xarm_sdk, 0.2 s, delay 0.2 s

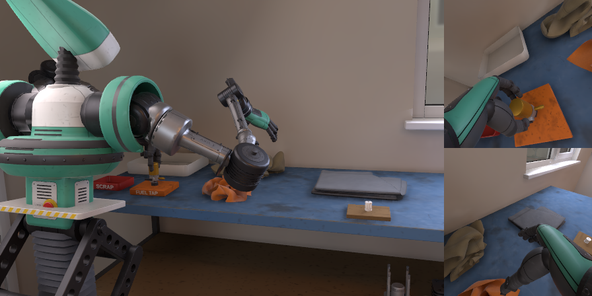R 524 -376 210, 50 29 -82, 50 -87 0, 96, tips 15 -12 123, 21 106 124, 4 106 125, -13 107 122, -28 104 102. L 468 3 97, -1 -2 -100, -97 -25 2, 43, tips 15 -17 124, 24 -76 126, 6 -75 125, -10 -40 64, -22 -40 57. Base. Camera -859 -789 429, 92 36 -18, 36 -93 -4
right.set_servo_cartesian([524.4, -375.8, 210.5, 179.7, -35.3, 30.1])
right.set_gripper_position(850)
right.move_thumb(15.0, -12.1, 123.1)
right.move_index(21.1, 105.7, 124.2)
right.move_middle(4.0, 106.4, 125.3)
right.move_ring(-12.5, 106.8, 121.6)
right.move_little(-28.1, 104.4, 102.2)
left.set_servo_cartesian([468.1, 2.6, 96.9, 179.1, -0.7, -75.2])
left.set_gripper_position(384)
left.move_thumb(15.0, -17.3, 124.4)
left.move_index(23.9, -76.0, 125.8)
left.move_middle(6.0, -75.5, 125.2)
left.move_ring(-10.1, -39.8, 64.1)
left.move_little(-22.1, -40.2, 57.1)
base.move(0.0, 0.0, 0.0)

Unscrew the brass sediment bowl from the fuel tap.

right.set_servo_cartesian([524.6, -375.7, 210.4, 179.7, -35.3, 30.0])
right.move_index(21.1, 105.6, 124.3)
right.move_middle(3.9, 106.3, 125.3)
right.move_ring(-12.6, 106.7, 121.6)
left.set_servo_cartesian([468.1, 3.7, 99.1, 180.7, -0.8, -124.4])
left.set_gripper_position(375)
left.move_thumb(15.2, -17.7, 124.5)
left.move_middle(6.0, -75.2, 125.2)
left.move_ring(-10.1, -39.8, 66.1)
left.move_little(-21.0, -39.8, 59.3)
base.move(0.1, -0.1, 0.0)
